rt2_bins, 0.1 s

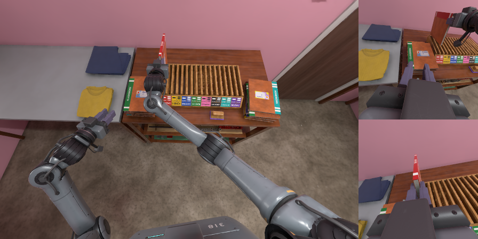R 736 14 280, 92 -16 -35, -17 -99 0, 12. L 495 273 255, 83 -34 -44, -37 -93 1, 28. Base. Camera 215 -8 789, 36 -5 -93, -14 -99 0

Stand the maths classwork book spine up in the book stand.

0 125 128 121 127 125 128 255 128 128 128 128 128 128 180 128 128 128
